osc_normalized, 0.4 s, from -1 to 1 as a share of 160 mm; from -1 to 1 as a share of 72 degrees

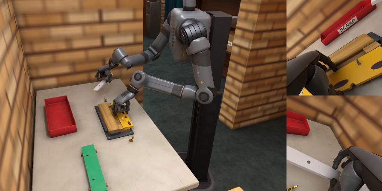R 540 -72 100, 5 0 -100, 90 -44 5, 12, tips 17 27 108, 26 65 109, 6 45 63, -13 42 57. L 415 202 35, 3 2 -100, -87 -48 -4, 31, tips 16 -13 124, 26 -77 125, 6 -44 71, -13 -40 63. Base. Camera 311 1267 696, -2 -89 -46, -100 2 0

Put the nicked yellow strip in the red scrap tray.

[0.000, 0.000, 0.000, 0.000, 0.000, 0.000, 1.00, 0.000, 0.000, 0.000, 0.000, 0.000, 0.000, 0.000, 0.000, 0.000, 0.000, 0.000, 0.000, 0.004, 0.000, 0.053, 0.000, 0.000, 0.000, 0.67, 0.000, 0.000, 0.000, 0.000, 0.000, 0.000, 0.000, 0.000, -0.016, 0.000, 0.000, -0.016, 0.000, 0.000, 0.000]
